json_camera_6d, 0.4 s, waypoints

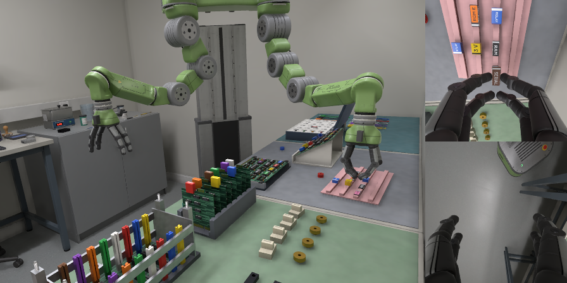R -380 27 1103, 6 96 26, 92 4 -39, 126, tips 18 -74 147, 18 74 147, -18 74 147, -18 -74 147. L 438 98 886, -2 99 14, 79 10 -61, 12, tips 18 14 146, 18 -14 146, -18 -9 145, -18 8 144. Base. Camera 425, -6 -96 -26
{"right": {"position": [-0.380, 0.027, 1.103], "rotation": [0.383, -0.263, 0.885, 0.922, 0.044, -0.386], "gripper": 0.126, "thumb": [0.018, -0.074, 0.147], "index": [0.018, 0.074, 0.147], "middle": [-0.018, 0.074, 0.147], "ring": [-0.018, -0.074, 0.147]}, "left": {"position": [0.438, 0.098, 0.886], "rotation": [0.616, -0.099, 0.781, 0.787, 0.101, -0.608], "gripper": 0.012, "thumb": [0.018, 0.014, 0.146], "index": [0.018, -0.014, 0.146], "middle": [-0.018, -0.009, 0.145], "ring": [-0.018, 0.008, 0.144]}, "base": [0.000, 0.000, 0.000]}

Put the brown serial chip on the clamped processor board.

{"right": {"position": [-0.381, 0.028, 1.103], "rotation": [0.383, -0.263, 0.885, 0.922, 0.044, -0.386], "gripper": 0.126, "thumb": [0.018, -0.074, 0.147], "index": [0.018, 0.074, 0.147], "middle": [-0.018, 0.074, 0.147], "ring": [-0.018, -0.074, 0.147]}, "left": {"position": [0.353, 0.080, 0.966], "rotation": [0.602, -0.102, 0.792, 0.798, 0.104, -0.594], "gripper": 0.000, "thumb": [0.018, 0.009, 0.144], "index": [0.018, -0.007, 0.144], "middle": [-0.018, -0.008, 0.145], "ring": [-0.018, 0.007, 0.144]}, "base": [0.000, 0.000, 0.000]}
